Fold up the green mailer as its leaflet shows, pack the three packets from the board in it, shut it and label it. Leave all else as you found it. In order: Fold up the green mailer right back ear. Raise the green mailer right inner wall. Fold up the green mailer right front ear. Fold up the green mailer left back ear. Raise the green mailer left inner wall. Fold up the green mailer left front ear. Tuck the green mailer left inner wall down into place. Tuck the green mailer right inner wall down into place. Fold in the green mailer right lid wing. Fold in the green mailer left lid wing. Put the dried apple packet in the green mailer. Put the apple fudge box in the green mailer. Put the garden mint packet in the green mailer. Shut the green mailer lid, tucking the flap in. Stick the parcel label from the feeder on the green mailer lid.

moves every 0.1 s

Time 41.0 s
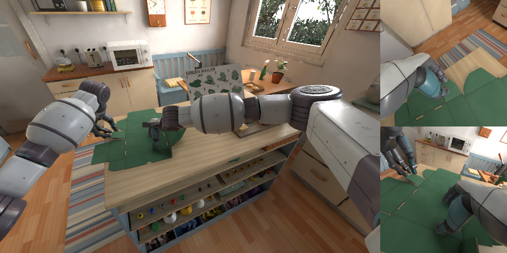C538 R453631389469595495468495595074t521511653i530605655m505605655e590557346 L399623401532590528589461524018t522460653i530425655m506419657e387589282 E481538

Rm500498501 L518485509m500512496
L522489510m501512496
Rt498499500 L524494511
Rt498499500 L525498511m500502500e512496511
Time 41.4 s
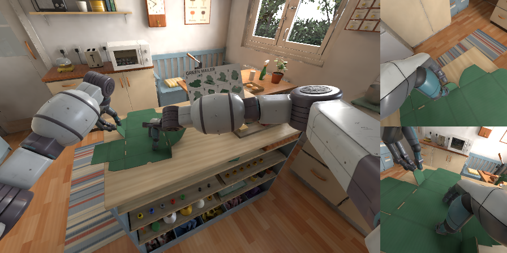C538 R453631389469595495468495595074t522511653i530605655m506605655e590557346 L406617404533590529589460523011t522460653i530425655m507433650e391587286 E481538

L524501511m499497503e512496510
L523505511m499494504
L524511511m499493504
Rt497499500 L522517510m500491504
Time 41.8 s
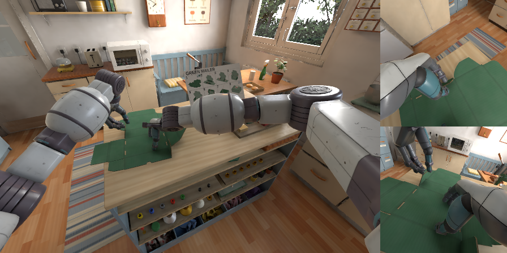C538 R453632389469595495468495595074t522511653i530605655m506605655e590557346 L414616407533590529589460523011t522460653i530425655m506433651e396586291 E481538

L520521509m500489505
L514522508m500494502
L512523507m500496501
Rm499498500 L507525505m500498500
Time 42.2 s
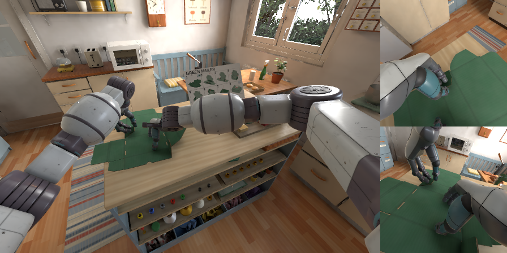C538 R453632389469595495468495595074t522511653i530605655m506605655e590557346 L422625409533590529589460523016t522460653i530425655m506423656e401589292 E481538

Rt497499500 L505524504
L502517503
L500509505
Rt497499501m499498501 L496504519e507488510
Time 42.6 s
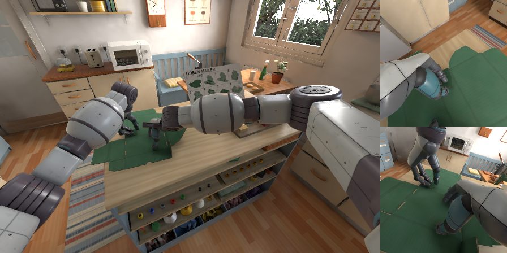C538 R453632389469595495468495595074t521511653i530605655m506606654e590557347 L423630410533590529589460523014t522460653i530425655m506426653e403591292 E481538

Rm499497501 L490499535500500499500i500499500m499495503
L483495543m499494503
Rt497498500 L479493538502500497500
Rt499502500i500498500m500498500 L472493519506502491500m500498501
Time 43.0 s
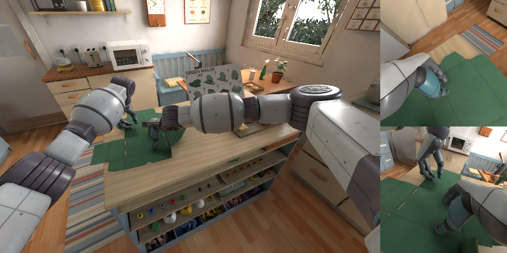C538 R453631389469595494468495595074t522511654i530605655m506605654e590556346 L418628422534590528588459523016t521460653i530424655m505422655e411580301 E481538

Rt500509499i500494500m500497500 L468494499510503485500m501501500
Rt500516499i500489500m500495500 L474498492509502488500m501503499
Rt500516499 L487499497
Rt500511500i500498500m500495500 Lm500502499
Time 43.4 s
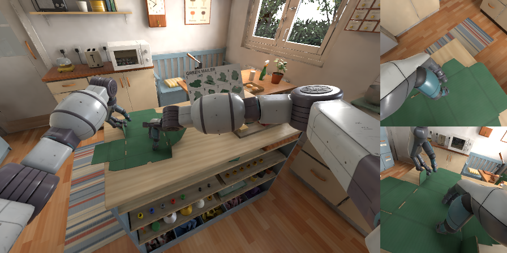C537 R454632389470595494468495594066t521514653i530595655m506605654e591557347 L410625423548580535581444516016t521460653i530424655m506423655e402584295 E481538

Rt501506500i500504500m500497500
Rt500504500i500506500m499498500
Rt499502500i500505500
Rt499502500i500504500m499499501 L498504502
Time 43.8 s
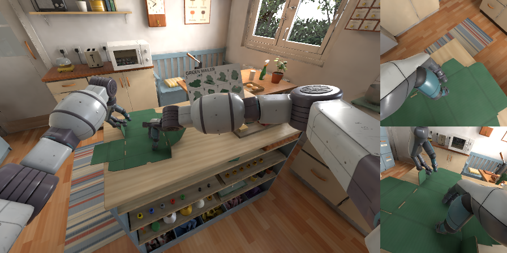C538 R453632388469595494467496594069t522513653i530600655m507604654e590557346 L410624423548580536582444516015t521460653i530424655m506424655e401584294 E481538

Rt500501500m499500501 L498506503
Ri500502500
Rt499500500
Ri500501500
hold
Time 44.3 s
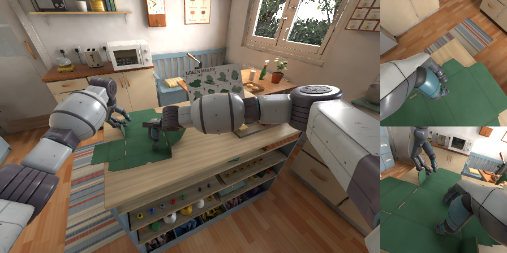C538 R453632389469595494467495594071t522512653i530603655m507604654e590557346 L409625423548580536581444516015t521460653i530424655m506424655e402584294 E481538

Ri500501500m499501501
Rt500500501 L501503501
R500518501501502500500 L504503498499501499500
L505502495
L503500495e492502494
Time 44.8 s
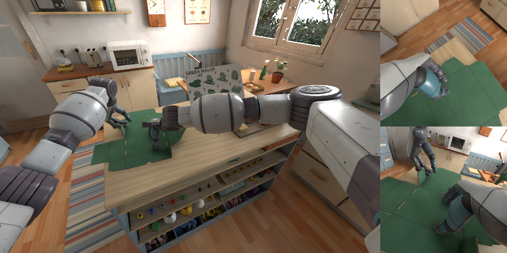C538 R453632389469595494468496595072t522512653i530604655m507604654e590557346 L411625421549580535581444515015t521460653i530424655m506424655e401586294 E481538

L502496495500500500500
L502492494
L504488490501500500500
L506485485504500501500
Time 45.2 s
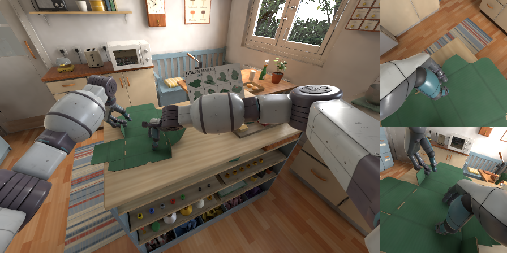C538 R453632389470595494468496595072t522511653i530604655m507603654e590556346 L412622419548580536581444515016t521460653i530424655m506423655e397586291 E481538

L507485479507500502500
L509486475509500503500m499503499
L510491473510500503500
L511496472510500503500
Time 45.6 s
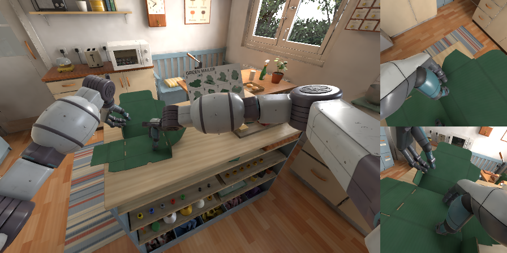C538 R453632389470595494468496595072t522511653i530604655m507603654e590556346 L416614409544577547584447507015t521460653i530424655m506425654e389595280 E481538

L510501473510500503500m499501499e481521469
L509504475510500503500e483519470
L508507478508500502500m499498501e487518473
L507509482506500501500e491516477
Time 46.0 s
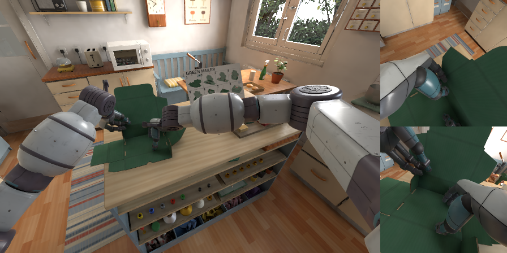C538 R453632389470595494468496595072t522511653i530604655m507603654e590557346 L419613400541572556587451500014t521460653i530424655m506427653e382602269 E481538

L506510487504500500500m499496502e494512483
L503511491
L502510496m499495502
hold
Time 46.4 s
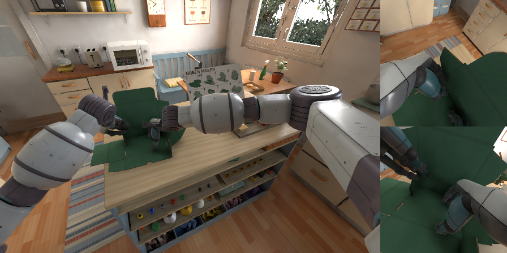C538 R453632389470595494468496595072t522511653i530604655m507604654e590557346 L421614394540569560588452497013t521460653i530425654m506427653e380606264 E481538

L497503510497500499500m500494502
L493497521495500498500m500493502
L490496530492500497500m500493503
L489501533490500496500m500493503
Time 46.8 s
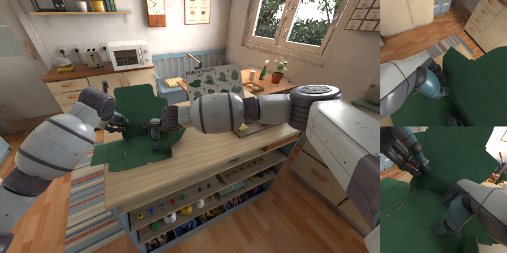C538 R453632389470595494468496595072t522511653i530604655m507604654e590557346 L419612399541572556587450500015t521460653i530424655m506425654e383602270 E481538

L489506532489500496500e515478531
L489510532489500496500m499495502e516477530
L489513532489499496500
L489514533489499496500
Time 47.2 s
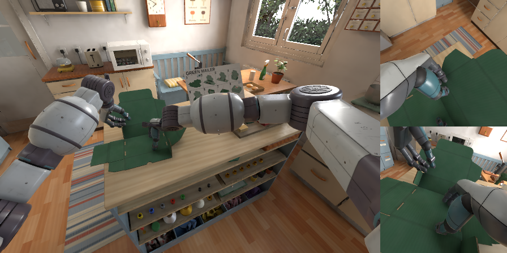C538 R453632389470595494468496595072t522511653i530604655m507603654e590557346 L415614411546577545584446508016t522460653i530424655m506422655e390592282 E481538

L489496528492500497500
L490471521496500499500m500501499
L482466501496498503500m501504498
L472484480493497508500e484486495
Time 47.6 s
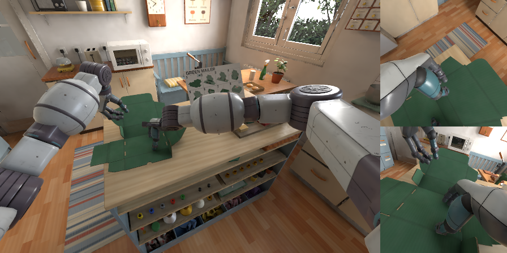C538 R453632389470595494468496595073t522511653i530604655m507603654e590556346 L411606417547580538583445513017t522460653i530424655m505422655e394582291 E481538

L464503466491497510500e474497484
L463511462491498510500m500501500e473502479
L466517460493499504500e471512471
L468521458497500497500e467521461
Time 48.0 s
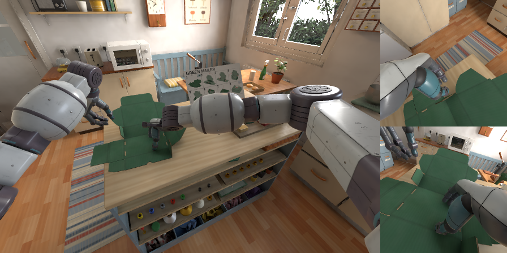C538 R453632389470595494468496595072t522511653i530604655m507603654e590557346 L397608401536588531588457521015t521460653i530424655m506424655e383583282 E481538

L470527455500501492500e465529451
L472528454502502489500
L474530454503503488500
L475530455503503488500
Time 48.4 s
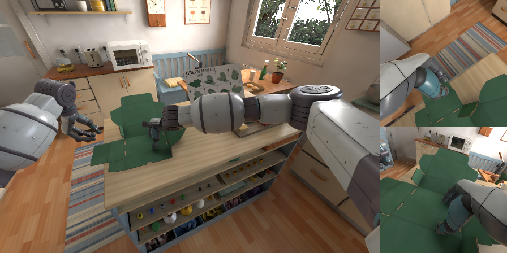C538 R453631389470595494468496595072t522511653i530604655m507603654e590556346 L387617382547582533582446518015t521460653i530424655m506424655e370594261 E481538

L480532462503503489500
L485534473503502489500
L493537486503502489500e495517469
L498537496502502490500
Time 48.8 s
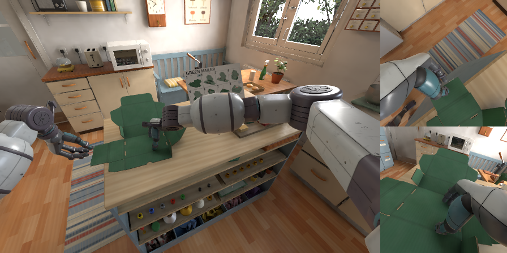C538 R453631389470595494468496595072t522511653i530604655m507603654e590557346 L381629369560572535573433512015t521460653i530424655m506424655e365603244 E481538

L501528501501501494500
L500515502500500497500
hold
L499502502500500500500
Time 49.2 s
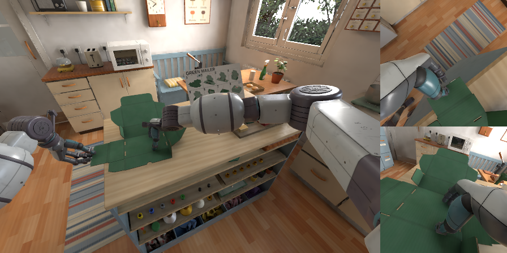C538 R453632389470595494468496595072t522511653i530604655m507603654e590557346 L382636369564568535569429511015t521460653i530424655m506424655e366606241 E481538

hold
R499518500501500501500 L504503501500499500500
R499518499501499501500 L510503500500498500500
L514502501499498502500
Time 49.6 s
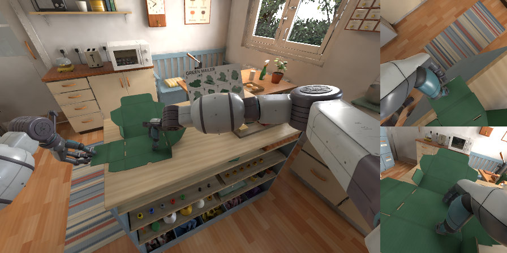C538 R453632389469595494467496594072t522511653i530604655m506603653e590557346 L384636369564568536570429511015t521460653i530424655m506424655e366607241 E481538

R499518499501500500500 L513499504498498504500
L512495507497498507500
L513494508496498510500
L513494507495499511500
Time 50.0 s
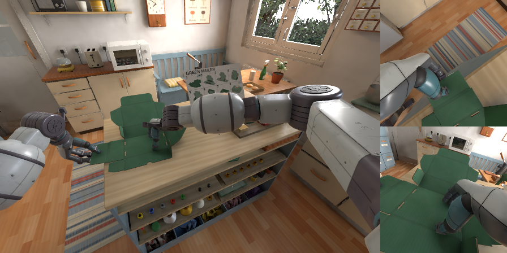C538 R453632389470595494467496594072t522511653i530604655m506604653e590556346 L389634370556575536575436516016t521460653i530424655m506424655e368606245 E481538

L511495506495499510500
L508497506496498509500
L509498506496498509500i500501500
L509492506497499506500
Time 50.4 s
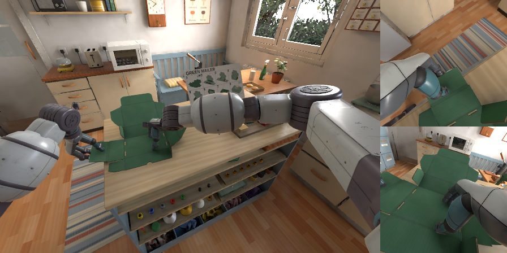C538 R453632389470595494467496594072t522511653i530604655m506604653e590556346 L392632371544584532583448521016t521460653i530423655m506424655e370604252 E481538

L510484506
L511479506499500503500i500502500e498484514
L513476507498499505500i500502499e495474517
L517474509497499507500i500503499e495465524
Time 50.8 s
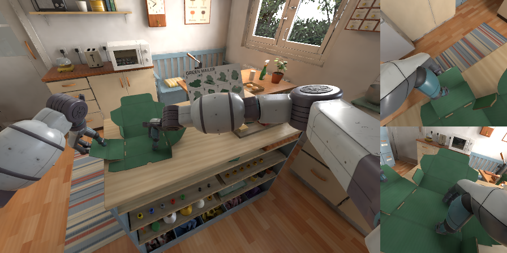C538 R453632389470595494467496594072t522511653i530604655m506604653e590556346 L397623373539587531586454523016t521460653i530423655m506424655e370598258 E481538

L523472511496499509500e499460530
L527473513495498511500e504456536
L531476514494498513500e509453539
L533481515494498513500e513448540
